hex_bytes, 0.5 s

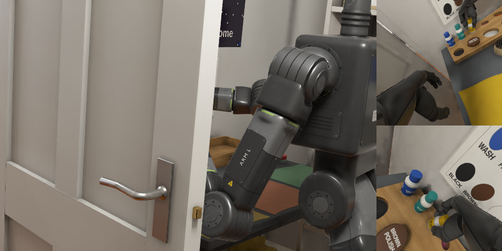R -148 474 1821, 1 100 3, -93 0 38, 23, tips 16 27 124, 24 62 125, 6 67 125, -10 43 56, -22 42 51. L -90 437 1459, 0 100 0, 85 0 -53, 57, tips 15 -11 124, 24 -83 125, 6 -83 126, -10 -40 66, -21 -39 60. Base. Camera 537, 2 20 98, 100 -8 0

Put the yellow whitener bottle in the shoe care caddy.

800800800800800800BAC7F871383880C88382180389D833800800800800800800800800800800800800685800800800800800800800800800800800800800800800800800800
